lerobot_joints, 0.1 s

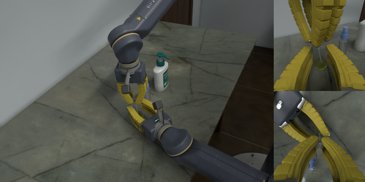R joints 82 -7 -107 54 -112 86 -52, 648 124 858, 0 0 -100, 100 -1 0, 5. L joints 16 29 -37 87 -51 15 -104, 649 122 818, 73 -68 -7, -68 -73 0, 36. Camera 458 677 1410, 23 -72 -66, -97 -21 -12
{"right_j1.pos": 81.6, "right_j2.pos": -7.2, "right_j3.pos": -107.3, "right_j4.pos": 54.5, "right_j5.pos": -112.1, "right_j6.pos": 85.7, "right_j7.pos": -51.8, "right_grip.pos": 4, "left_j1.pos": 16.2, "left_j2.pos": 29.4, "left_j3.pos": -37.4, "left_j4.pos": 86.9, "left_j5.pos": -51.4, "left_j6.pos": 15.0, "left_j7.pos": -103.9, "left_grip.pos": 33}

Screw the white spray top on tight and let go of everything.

{"right_j1.pos": 80.6, "right_j2.pos": -7.0, "right_j3.pos": -105.1, "right_j4.pos": 54.5, "right_j5.pos": -115.1, "right_j6.pos": 87.4, "right_j7.pos": -26.8, "right_grip.pos": 0, "left_j1.pos": 16.1, "left_j2.pos": 29.4, "left_j3.pos": -37.3, "left_j4.pos": 86.9, "left_j5.pos": -51.4, "left_j6.pos": 14.9, "left_j7.pos": -103.9, "left_grip.pos": 3}
